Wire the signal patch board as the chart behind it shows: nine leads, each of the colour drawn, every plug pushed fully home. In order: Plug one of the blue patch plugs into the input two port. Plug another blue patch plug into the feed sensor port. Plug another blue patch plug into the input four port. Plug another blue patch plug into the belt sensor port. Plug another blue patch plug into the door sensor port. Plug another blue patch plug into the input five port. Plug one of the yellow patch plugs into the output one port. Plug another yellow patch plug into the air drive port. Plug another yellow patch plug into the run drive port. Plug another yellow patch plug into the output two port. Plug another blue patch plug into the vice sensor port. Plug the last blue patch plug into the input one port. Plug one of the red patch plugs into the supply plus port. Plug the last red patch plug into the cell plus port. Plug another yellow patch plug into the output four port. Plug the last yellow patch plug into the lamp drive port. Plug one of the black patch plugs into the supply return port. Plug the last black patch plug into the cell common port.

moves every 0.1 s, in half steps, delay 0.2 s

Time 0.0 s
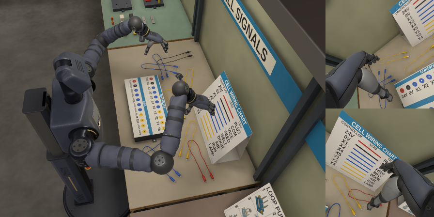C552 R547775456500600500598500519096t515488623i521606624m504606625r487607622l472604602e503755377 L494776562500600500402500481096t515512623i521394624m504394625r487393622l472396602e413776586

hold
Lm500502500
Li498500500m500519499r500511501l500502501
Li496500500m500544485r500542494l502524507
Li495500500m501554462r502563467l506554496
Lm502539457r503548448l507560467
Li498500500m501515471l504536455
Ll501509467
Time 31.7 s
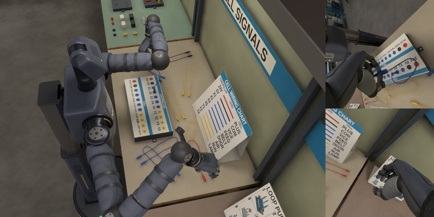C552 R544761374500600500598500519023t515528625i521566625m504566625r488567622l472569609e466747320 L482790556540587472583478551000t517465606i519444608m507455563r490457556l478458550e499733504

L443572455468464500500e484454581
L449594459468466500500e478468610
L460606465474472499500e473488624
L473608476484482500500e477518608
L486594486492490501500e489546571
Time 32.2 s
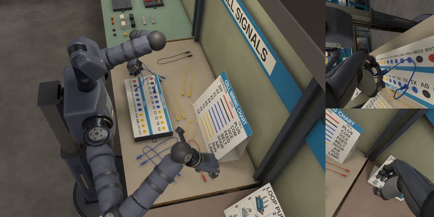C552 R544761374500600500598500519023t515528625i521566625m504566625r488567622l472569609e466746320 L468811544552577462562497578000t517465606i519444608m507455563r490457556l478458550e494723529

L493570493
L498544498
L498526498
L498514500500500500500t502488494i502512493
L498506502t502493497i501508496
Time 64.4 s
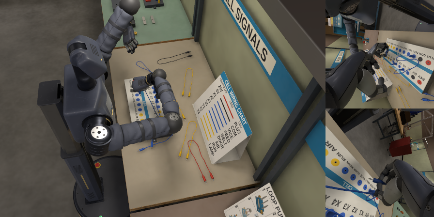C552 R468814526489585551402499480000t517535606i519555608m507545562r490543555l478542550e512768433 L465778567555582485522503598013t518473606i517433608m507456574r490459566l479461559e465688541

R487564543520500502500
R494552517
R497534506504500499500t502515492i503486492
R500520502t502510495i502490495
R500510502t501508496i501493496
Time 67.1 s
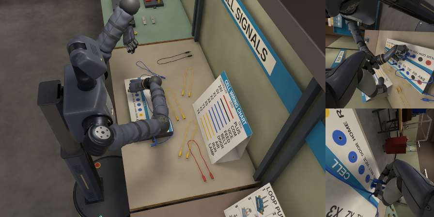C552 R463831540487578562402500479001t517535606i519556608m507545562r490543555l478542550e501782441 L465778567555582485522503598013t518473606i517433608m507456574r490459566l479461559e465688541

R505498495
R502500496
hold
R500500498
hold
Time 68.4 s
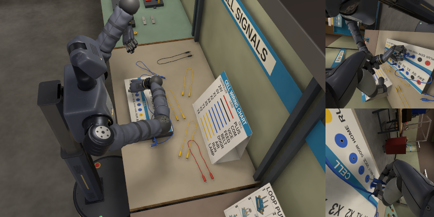C552 R463830539486578562402500478001t517535606i519556608m507545562r490543555l478542550e503782441 L463778568555582486520503598013t518473606i517433608m507456574r490459566l479461559e464688543

R511500493500504500500 L487498504500498500500 B500500517
R515500490500506500500 L490498503500498500500 B500500519
R520498488500506500500 L492500501500498500500 B500500521
R522498487500506500500 L494500501 B500500522
R522500487500508500500 L496500501 B500500522
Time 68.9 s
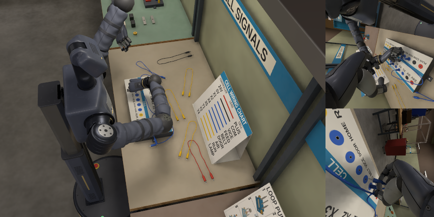C552 R461830540485578561403500477001t517535606i519556608m507545562r490543555l478542550e506782443 L453778572556582491512503599013t518473606i517433608m507456574r490459566l479461559e456688547

R524500487500508500500 B500500522
R526500485498508500500 L498500500500498500500 B500500522
R526500485500508500500 B500500522
R524500485500508500500 B500500521
R522500485500508500500 L502500498 B500500519
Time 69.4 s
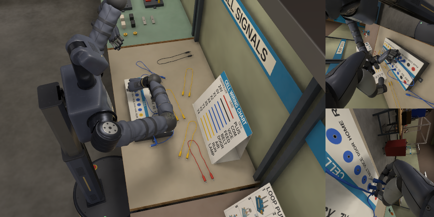C552 R461830540485578561403500476001t517535606i519556608m507545562r490543555l478542550e511782445 L441778575556582496502503600013t518473606i517433608m507456574r490459566l479461559e447688551

R524500487500508500500 L504500499500502500500 B500500517
R524500487500508500500 L508500499 B500500515
R520500488500506500500 L510498499500502500500 B500500512
R517500490500506500500 L510498497500502500500 B500500509
R515500492 L510500497500502500500 B500500506
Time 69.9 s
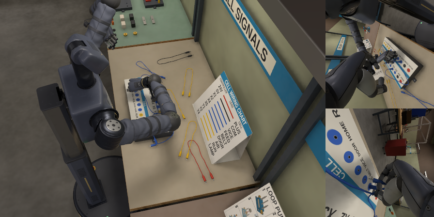C552 R461830540485578561403500477001t517535606i519556608m507545562r490543555l478542550e515782445 L434778577557582499496503600013t518473606i517433608m507456574r490459566l479461559e442688553

R513500492500504500500 L510500497500504500500
R509500493 L510500497
R506500497 L510500497
R504500499 L506500499
R502500498500502500500 L504500499500502500500
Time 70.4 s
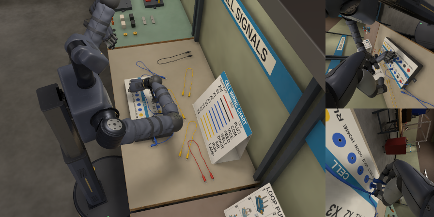C552 R463830539486578561402500478001t517535606i519556608m507545562r490543555l478542550e517782443 L435778577557582499497503600013t518473606i517433608m507456574r490459566l479461559e442688552

hold
L500500500
hold
hold
hold
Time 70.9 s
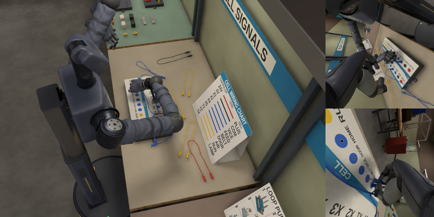C552 R464830539487578561402500479001t517535606i519556608m507545562r490543555l478542550e517782443 L436778577557582498498503600013t518473606i517433608m507456574r490459566l479461559e443688551

hold
R502500498496500500500
R502502498492500499500
R500504502
R495506507
R493508507
R493506505
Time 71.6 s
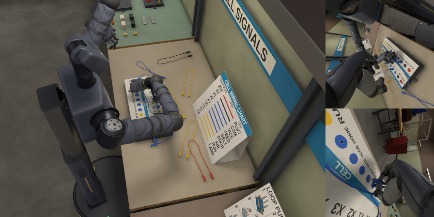C552 R464831539487580559402499479001t517535606i519556608m507545562r490543555l478542550e516781445 L436778577557582498498503600013t518473606i517433608m507456574r490459566l479461559e443688551

R495506505
R495506505
R500506504
R504504499502500500500
R505502495516500502500t502509496i502491496
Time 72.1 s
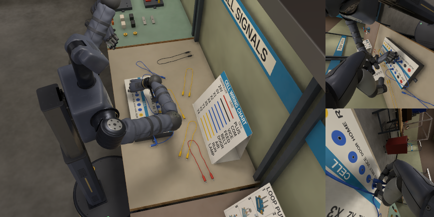C552 R463833540487580559402500479001t517535606i519556608m507545562r490543555l478542550e515782446 L436778576557582498498503600013t518473606i517433608m507456574r490459566l479461559e443688551

R505500493532500506500t502511495i502490495
R503500490537500509500t502512494i502488494
R503500488537500509500t502514493i502487492
R504500486524500505500t502515491i502485490
R506502487t502517490i501484488
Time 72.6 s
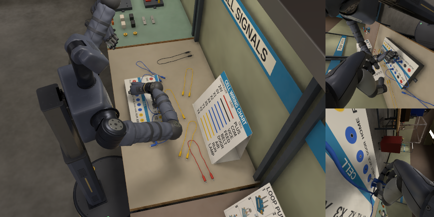C552 R463832539484562577402500479000t517535606i520556609m507545562r490543555l478542550e515791434 L436778576557582498498503600013t518473606i517433608m507456574r490459566l479461559e443688551

R503504488i503484489
R503504488
R505506491
hold
R502506498
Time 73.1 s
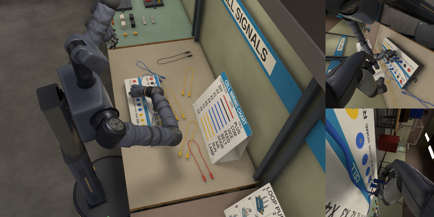C552 R464832537483559579402500480000t516536606i518556609m507545562r490543555l478542550e516793431 L436778577557582498498503600013t518473606i517433608m507456574r490459566l479461559e443688551

hold
R502506498
hold
hold
R502510496498500502500t504519488i505481486
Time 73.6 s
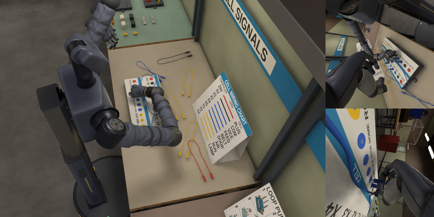C552 R464832537483559579402500480000t516536606i518556609m507545562r490543555l478542550e516793431 L436778577557582498498503600013t518473606i517433608m507456574r490459566l479461559e443688551

R502516496498500504500t504522486i505479484
R502518496496500503500
R502518496494500503500
R504520499493498505500
R504522499493498505500
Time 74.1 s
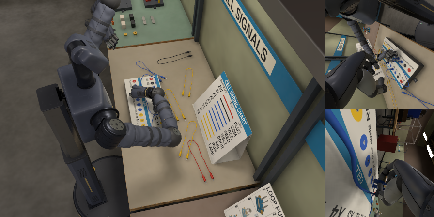C552 R464833537482560578402497480000t515536606i518556609m507545562r490543555l478542550e515794431 L436778576557582498498503600013t518473606i517433608m507456574r490459566l479461559e443688551

R504522497493500505500
R503522494
R504520497496500503500
R506518499496500503500
R502514496500500500500
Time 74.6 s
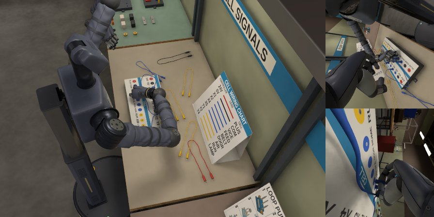C552 R464835536478562576403491479000t514536606i518556609m507545562r490543555l478542550e514796431 L436778576557582498498503600013t518473606i517433608m507456574r490459566l479461559e443688551

R503512494505500493500
R502514496505500489500
R504514499505500491500
R502516500
R500516500498500500500
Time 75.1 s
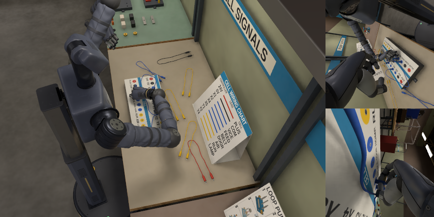C552 R464836536481559578402497479000t514536606i518556609m507545562r490543555l478542550e514795430 L436778576557582498498503600013t518473606i517433608m507456574r490459566l479461559e443688551

R500514500496500501500
R500510500
hold
hold
R500504500i505478483m500500501
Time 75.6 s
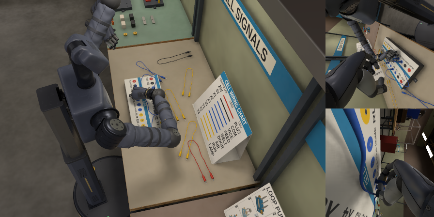C552 R464836536481560578402496479000t514536606i518556609m507545562r490543555l478542550e514795431 L436778576557582498498503600013t518473606i517433608m507456574r490459566l479461559e443688551

R500500500500500500500t505515491i503485488m500499503r500499502l500499501
Rt504502497i501499495m500499506r500498506l501499503
R500498498t503493500i499509498m500498508r500498509l501498508
R503480488t502491501i498510499m500500506r500498507l500498505
R507454479t501490502i498510501m500500506r500499505l500499502
R513432463498500500500t501493501i499503500r500500502l500500502
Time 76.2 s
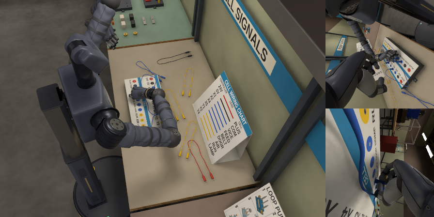C552 R464834535481560578402496479008t517530606i518564607m507544571r490541564l479540557e515794430 L436778577557582498498503600013t518473606i517433608m507456574r490459566l479461559e443688551

R521418448496500500500t500498500
R531418429492500497500t500502500i500499500
R537428414486498496500l500500501
R544446401482498496500
R549462395479498493500
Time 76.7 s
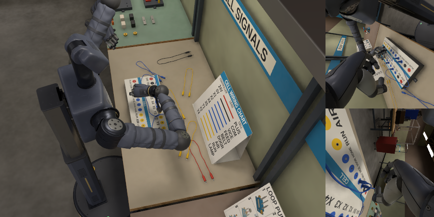C552 R471814519482565574402497479014t518526607i517567607m507544574r490540566l478539559e526781416 L436778577557582498498503600013t518473606i517433608m507456574r490459566l479461559e443688551

R553476394477496493500
R553488394477496493500
R553502394475498493500
R553514394475498493500
R551534397475496493500
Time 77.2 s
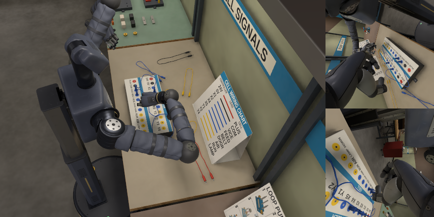C552 R485809489486580559402499478013t518527607i517567607m507544574r490540566l478539559e530768393 L436778577557582498498503600013t518473606i517433608m507456574r490459566l479461559e443688551

R548552405475496493500
R537568426478498495500
R526580451484498496500
R515576474
R505562489496500500500
